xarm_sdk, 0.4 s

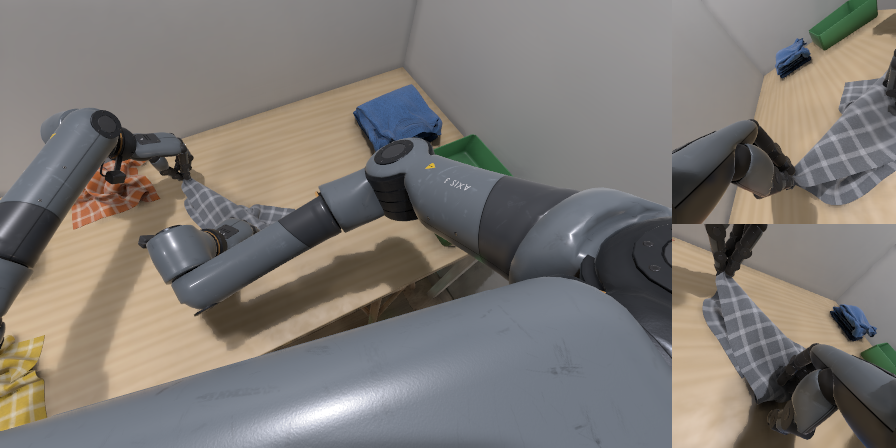R 420 126 24, -8 7 -99, 77 -63 -10, 34, tips 17 21 124, 26 72 124, 6 72 124, -15 72 121. L 629 216 71, 0 0 -100, -48 88 0, 0, tips 14 -38 124, 24 -50 125, 6 -51 125, -13 -48 121. Base. Camera 111 -17 662, 44 -12 -89, -26 -96 0
right.set_servo_cartesian([420.2, 126.4, 24.4, -174.2, -0.3, 50.4])
right.set_gripper_position(304)
right.move_thumb(16.6, 21.0, 124.0)
right.move_index(25.8, 71.7, 124.2)
right.move_middle(5.6, 72.0, 124.4)
right.move_ring(-14.8, 72.0, 121.3)
left.set_servo_cartesian([628.5, 216.3, 71.2, 179.9, -0.1, -151.3])
left.set_gripper_position(0)
left.move_thumb(13.5, -38.4, 124.2)
left.move_index(23.7, -49.8, 124.7)
left.move_middle(5.6, -51.4, 125.1)
left.move_ring(-12.6, -47.8, 121.2)
base.move(0.0, 0.0, 0.0)

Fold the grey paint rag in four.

right.set_servo_cartesian([420.4, 126.5, 22.5, -174.2, -0.3, 50.5])
right.set_gripper_position(306)
right.move_thumb(16.7, 21.0, 124.0)
right.move_index(25.8, 71.8, 124.2)
right.move_middle(5.6, 72.1, 124.7)
right.move_ring(-14.8, 71.3, 121.3)
left.set_servo_cartesian([628.4, 216.5, 71.2, 179.9, -0.1, -151.3])
left.move_thumb(20.9, -70.0, 110.5)
left.move_index(21.9, -33.2, 117.4)
left.move_middle(5.6, -41.5, 119.9)
left.move_ring(-12.2, -47.8, 121.2)
